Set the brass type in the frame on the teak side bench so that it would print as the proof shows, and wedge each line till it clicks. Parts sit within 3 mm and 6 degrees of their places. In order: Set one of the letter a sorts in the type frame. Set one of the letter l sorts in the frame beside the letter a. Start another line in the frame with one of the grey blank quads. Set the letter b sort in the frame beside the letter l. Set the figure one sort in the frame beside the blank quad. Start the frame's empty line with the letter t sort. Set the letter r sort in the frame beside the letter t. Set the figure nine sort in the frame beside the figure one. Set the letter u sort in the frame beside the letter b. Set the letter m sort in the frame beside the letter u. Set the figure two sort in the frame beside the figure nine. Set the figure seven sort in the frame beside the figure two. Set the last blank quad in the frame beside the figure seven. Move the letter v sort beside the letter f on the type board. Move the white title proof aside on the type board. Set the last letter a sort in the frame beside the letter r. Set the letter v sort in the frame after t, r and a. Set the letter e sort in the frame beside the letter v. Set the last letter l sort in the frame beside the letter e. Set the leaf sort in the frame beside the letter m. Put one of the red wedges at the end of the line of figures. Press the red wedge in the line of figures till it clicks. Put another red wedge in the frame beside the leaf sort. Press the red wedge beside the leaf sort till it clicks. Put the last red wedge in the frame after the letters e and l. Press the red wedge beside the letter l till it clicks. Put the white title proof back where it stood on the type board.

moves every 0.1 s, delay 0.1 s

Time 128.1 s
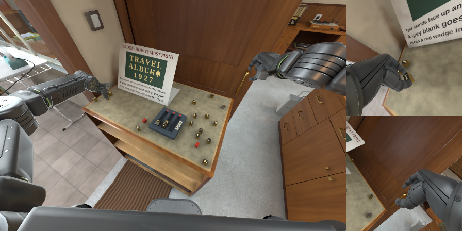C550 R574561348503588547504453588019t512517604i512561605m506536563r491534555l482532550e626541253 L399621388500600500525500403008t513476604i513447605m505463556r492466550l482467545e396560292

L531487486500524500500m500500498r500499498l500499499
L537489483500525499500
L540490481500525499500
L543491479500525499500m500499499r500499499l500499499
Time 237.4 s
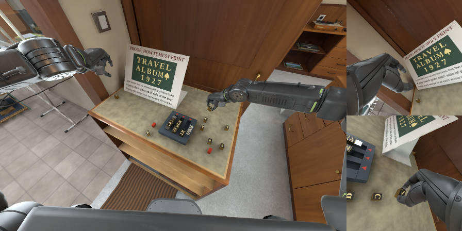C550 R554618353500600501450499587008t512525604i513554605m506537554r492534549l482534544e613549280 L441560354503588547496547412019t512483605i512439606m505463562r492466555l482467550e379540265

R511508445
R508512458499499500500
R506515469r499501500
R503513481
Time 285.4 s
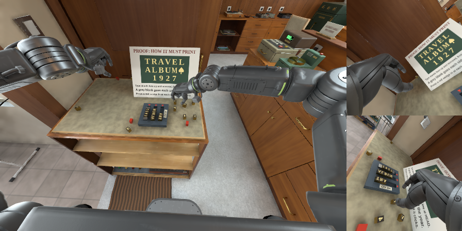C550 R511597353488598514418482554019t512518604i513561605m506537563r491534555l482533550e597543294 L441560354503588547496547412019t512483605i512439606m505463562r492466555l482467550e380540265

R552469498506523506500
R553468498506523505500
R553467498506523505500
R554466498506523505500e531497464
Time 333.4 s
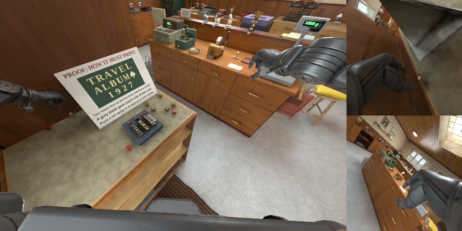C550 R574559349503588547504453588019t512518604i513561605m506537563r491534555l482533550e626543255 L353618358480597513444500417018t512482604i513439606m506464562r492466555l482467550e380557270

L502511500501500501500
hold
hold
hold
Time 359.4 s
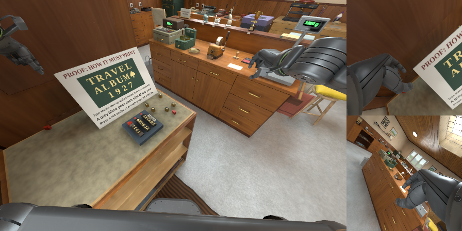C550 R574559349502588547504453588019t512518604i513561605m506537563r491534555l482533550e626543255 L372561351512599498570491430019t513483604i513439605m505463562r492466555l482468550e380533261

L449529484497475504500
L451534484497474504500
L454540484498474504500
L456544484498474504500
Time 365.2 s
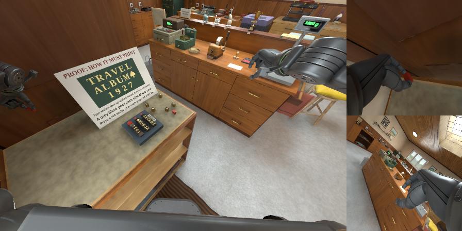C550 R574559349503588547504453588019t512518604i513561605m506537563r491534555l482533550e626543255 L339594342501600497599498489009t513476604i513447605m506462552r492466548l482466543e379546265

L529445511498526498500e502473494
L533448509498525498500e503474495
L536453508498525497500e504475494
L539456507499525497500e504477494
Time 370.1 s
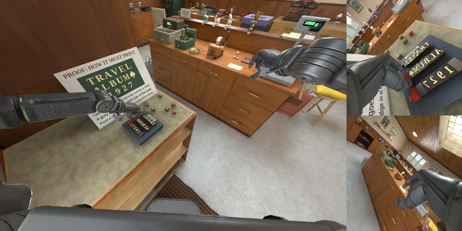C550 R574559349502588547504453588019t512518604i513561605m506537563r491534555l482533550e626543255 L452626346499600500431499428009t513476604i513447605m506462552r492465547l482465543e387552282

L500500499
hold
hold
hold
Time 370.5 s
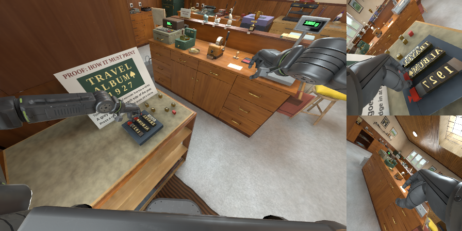C550 R574559349502588547504453588019t512518604i513561605m506537563r491534555l482533550e626543255 L452626346499600500431499428009t513476604i513447605m506462552r492465547l482465543e387552282

hold
hold
L499500499
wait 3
Lt500493498i501507498
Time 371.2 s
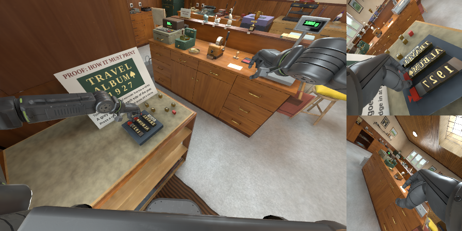C550 R574559349502588547504453588019t512518604i513561605m506537563r491534555l482533550e626543255 L451626346499600500431499428009t513476604i513447605m506462552r492465547l482465543e387552282

Lt499500500i500501500
Lt500501500i500499500
Lt500502500i500499500
Lt500502500i500498500
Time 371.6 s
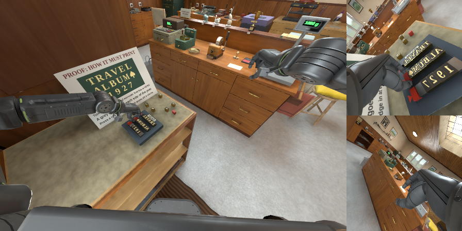C550 R574559349502588547504453588019t512518604i513561605m506537563r491534555l482533550e626543255 L451626346499600500431499428011t513477604i512445606m506462552r492465547l482465543e387552282

Lt500503500i500498500
Lt500502500i500498500
Li500498500m500501502r500500501l500500501
Lm500501505r500502503l500501503
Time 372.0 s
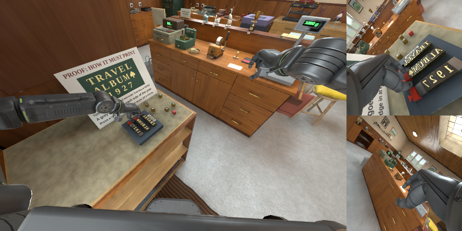C550 R574559349502588547504453588019t512518604i513561605m506537563r491534555l482533550e626543255 L451626346499600500431499428015t513480604i512443606m506462552r492465547l482465543e387552282

Lr500501505
L500495499i500499500m500500505l501501505
L500489499m500500502r500500502
L500486499t500496501i500506500m500500505r500500504l501501503
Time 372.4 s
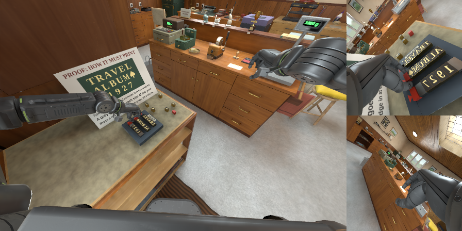C550 R574559349502588547504453588019t512518604i513561605m506537563r491534555l482533550e626543255 L451625346499600500431499428015t513480604i512441606m506463558r492466552l482467548e387551281

L501489499
Lt500495500i501506500
L500497499t500494500i501507500
Lt500494500i501506500
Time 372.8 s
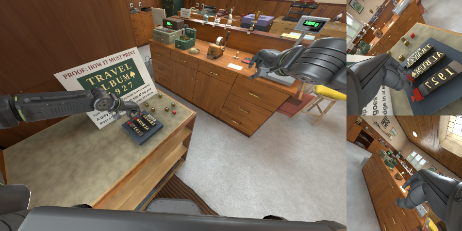C550 R574559349502588547504453588019t512518604i513561605m506537563r491534555l482533550e626543255 L452622346499600500431499428008t513476605i513447606m506463562r492466555l482467550e386551281

hold
Lt500496499i501505499
Lt501488496i502512496m500500498r500500498l500499499
L500502499t500498500i499500500m499500500r500500501l500500501
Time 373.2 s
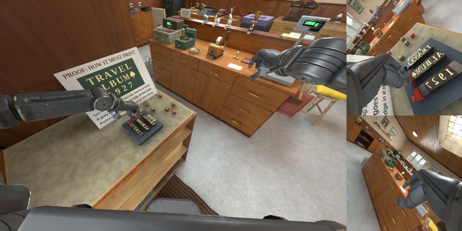C550 R574559349502588547504453588019t512518604i513561605m506537563r491534555l482533550e626543255 L451622346499600500431499428000t513469604i514454605m506463562r492466555l482467550e386551281

L500505499i499497501r500500501l500500501
L500509499m500500501r500500501l500500501
L500511499
L500512499
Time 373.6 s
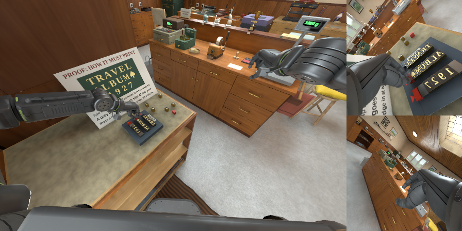C550 R574559349502588547504453588019t512518604i513561605m506537563r491534555l482533550e626543255 L452623347499600500431499428000t513468605i514454605m505463562r492466556l482467550e387551281

L499512499i500498500
L499508499
L499502499t499500500i499497501
L499495499e500494499
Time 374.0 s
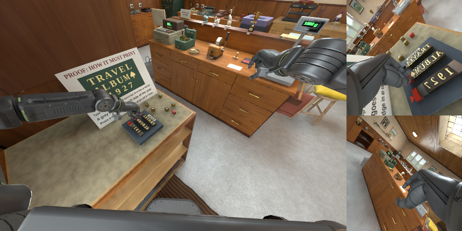C550 R574559349502588547504453588019t512518604i513561605m506537563r491534555l482533550e626543256 L451624347499600500431499428000t513468605i514454605m505463562r492466556l482467550e387552283

L499487499e499491497
L500484499i500497501e499491498
L500486498i500499500e499495498
Li500501500e500498500
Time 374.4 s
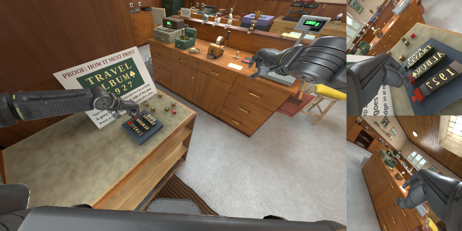C550 R574559349503588547504453588019t512518604i513561605m506537563r491534555l482533550e626542254 L451620346499600500431499428000t512469605i513452606m505463562r492466556l482467550e386549280

hold
hold
hold
L504494502499492500500t501501500i500499500
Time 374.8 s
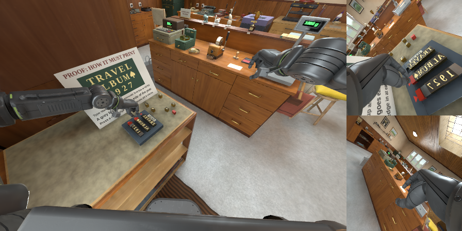C550 R574559349502588547504453588019t512518604i513561605m506537563r491534555l482533550e626543255 L451620346499600500431499428000t512469605i513453606m505463562r492466556l482467550e386549280

L509489505499485500500t500507500i499493499
L515488510499479499500t500512500i499488499
L520490513499477499500t500512500i499488500
L524494515499476499500
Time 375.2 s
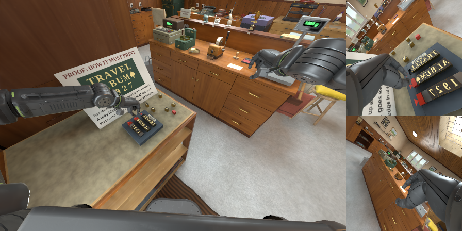C550 R574559349503588547504453588019t512518604i513561605m506537563r491534555l482533550e626543255 L454617349499600498443498418010t512476605i513445605m505463562r492466556l482467550e389548284

L527497515499476499500i500496500
L530499514499476499500
L532499513499476499500e532498530
L533500511499475499500e535498530
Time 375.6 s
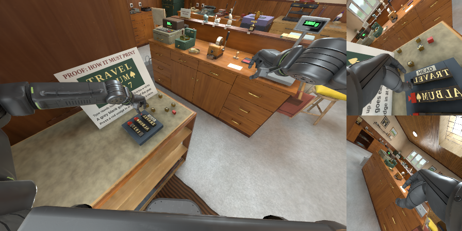C550 R574559349503588547504453588019t512518604i513561605m506537563r491534555l482533550e626543255 L463616353501600496466497406018t512482605i513439605m505463562r492466556l482467550e397547292

L533501510499475500500
L534501510500476500500
L534501510500476501500
L534502509500476501500
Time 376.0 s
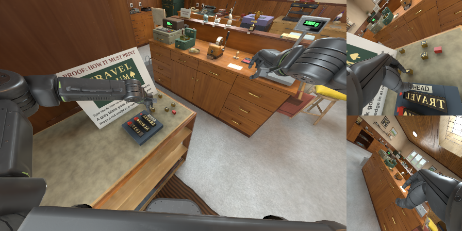C550 R574559349503588547504453588019t512518604i513561605m506537563r491534555l482533550e626543254 L474616357502600495493496400018t512482605i513439605m505463562r492466556l482467550e409547302

L534502507501476501500
L535502506501476501500e549503521
L535503505501476501500e554499519
L534503506501476502500e558494516
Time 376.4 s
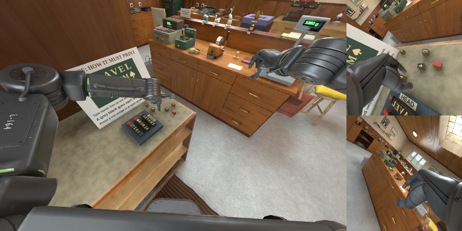C550 R574559349503588547504453588019t512518604i513561605m506537563r491534555l482533550e626543254 L485617360502600496520496402018t512482605i513439605m505463562r492466556l482467550e425548309

L533504506502476502500e562493513
L532505505502476502500e562494509
L530507504503476502500e561497505
L526509503503477501500e556500502
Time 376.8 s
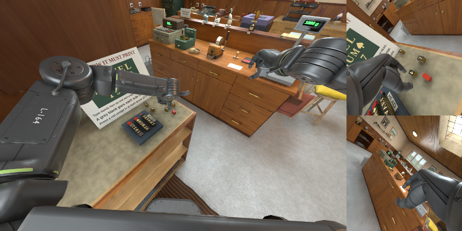C550 R574559349502588547504453588019t512518604i513561605m506537563r491534555l482533550e625543254 L496619362501600497546497411018t512482605i513439605m505463562r492466556l482467550e444546312

L521512502502478501500e551506500
L513509501501484501500e537506499
hold
L501501500501497500500
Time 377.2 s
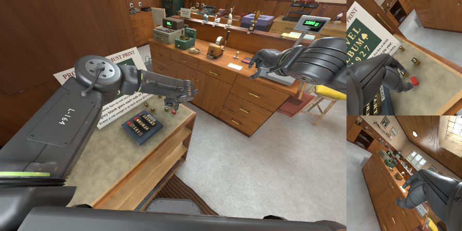C550 R574559348502588547504453588019t512518604i513561605m506537563r491534555l482533550e625543254 L502622363500600499564500424018t512482605i513439605m505463562r492466556l482467550e456547312

L499500499
hold
hold
L498509498
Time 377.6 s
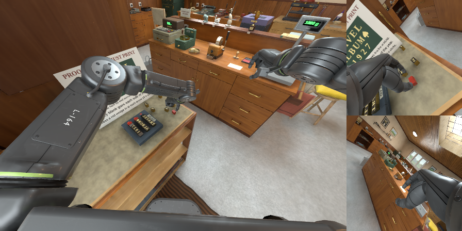C550 R574559348502588547504453588019t512518604i513561605m506537563r491534555l482533550e625543254 L503623363500600500565500424018t512482605i513439605m505463562r492466556l482467550e457547312

L497517497500499500500
L496521497
L497518498
L498511499
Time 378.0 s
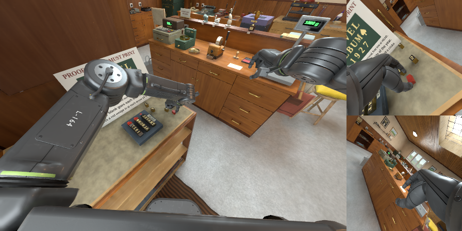C550 R574559349502588547504453588019t512518604i513561605m506537563r491534555l482533550e625543254 L502628363500600500566500425018t512482605i513439605m505463562r492466556l482467550e457550312

hold
hold
Lt500499500i500502500
hold
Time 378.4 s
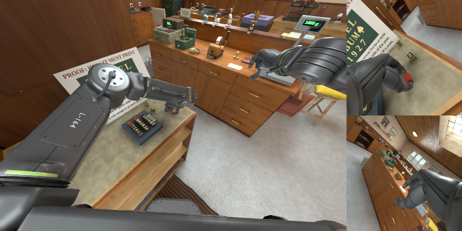C550 R574559348502588547504453588019t512518604i513561605m506537563r491534555l482533550e625543254 L502630363500600500566500425017t512481605i513440605m505463562r492466556l482467550e458551312

Lt500495500i500503500
Lt500494500i500505500
Lt500494500i500505500
Lt500495500i500505500
Lt500499500
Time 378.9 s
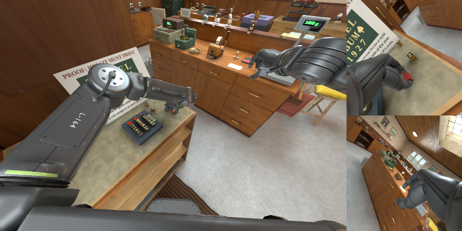C550 R574559349502588547504453588019t512518604i513561605m506537563r491534555l482533550e625543254 L502630363500600500566500425010t512476605i513444606m505463562r492466556l482467550e458551312

Lt501494498i501506498r500500499l500500499
Lt501488496i502511496m500500497r500500497l500500498
Lt501484494i502514495l501500498
Lt501485495l501500498
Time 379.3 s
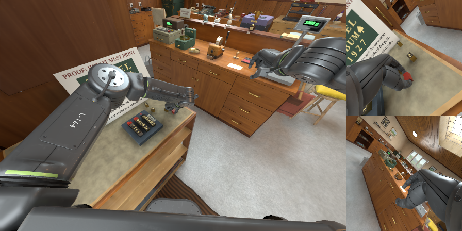C550 R574559349502588547504453588019t512518604i513561605m506537563r491534555l482533550e625543254 L502630363500600500566500425008t513475604i513446605m506463560r492466553l482467549e458551312

L499494498i502514496m500500497r500500498l501500498
L499487498r500500498
L499478499m500500497r500500498l500500498e499486499
L498473499500501500500e499479498
